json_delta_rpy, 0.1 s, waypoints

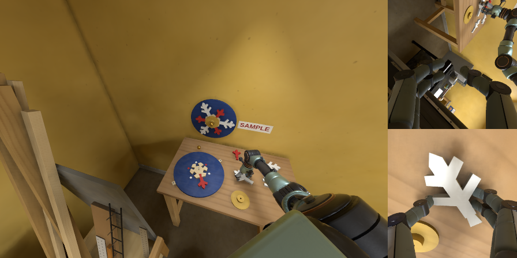R 416 -552 865, 0 0 -100, -10 -99 0, 59, tips 0 -38 145, 12 38 147, -12 38 147. L 156 35 1089, -4 -85 -53, 34 -51 79, 25, tips 0 21 145, 12 -20 147, -12 -20 147. Base. Head -26 39. Camera 129 -39 1690, 70 -34 -63, -44 -90 0

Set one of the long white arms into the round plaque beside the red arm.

{"right": {"position": {"x": 22.7, "y": 55.0, "z": 53.2}, "rotation": {"roll": 0.0, "pitch": -0.1, "yaw": 13.7}, "grip": 0.35, "thumb": {"thumb_x": 0.0, "thumb_y": 15.8, "thumb_z": -2.9}, "index": {"index_x": 0.0, "index_y": -14.7, "index_z": -1.9}, "middle": {"middle_x": 0.0, "middle_y": -13.9, "middle_z": -2.0}}, "left": {"position": {"x": -0.1, "y": 0.6, "z": 0.0}, "grip": 0.19, "thumb": {"thumb_x": 0.0, "thumb_y": -0.1, "thumb_z": 0.3}, "index": {"index_x": 0.0, "index_y": -0.4, "index_z": 0.1}, "middle": {"middle_x": 0.0, "middle_y": -0.4, "middle_z": 0.1}}, "head": {"pan": 0.2, "tilt": 0.0}}
